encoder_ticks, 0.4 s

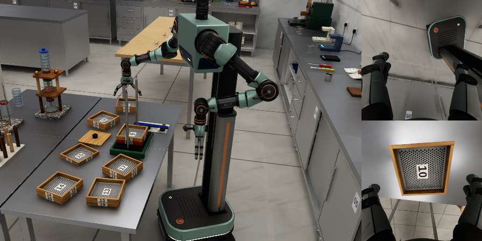R joints -3 49 65 52 -71 -5, 357 -603 108, -1 0 -100, 97 -24 -1, 126, tips 0 -92 135, 12 91 136, -12 91 136. L joints -59 23 137 12 -77 92, 124 279 163, 0 0 -100, -27 -96 0, 126, tips 0 75 145, 12 -74 147, -12 -74 147. Torso joints 846. Base. Camera 664 1692 1085, -27 -85 -45, -96 28 4
2013,2606,2789,2644,1237,1986,126,0,-92,135,12,91,136,-12,91,136,1380,2314,3612,2186,1172,3091,126,0,75,145,12,-74,147,-12,-74,147,846,0,0,2048

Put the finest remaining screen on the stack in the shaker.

2029,2590,2765,2630,1243,1972,126,0,-92,135,12,91,136,-12,91,135,1381,2313,3613,2185,1170,3090,126,0,75,145,12,-74,147,-12,-74,147,846,0,0,2048
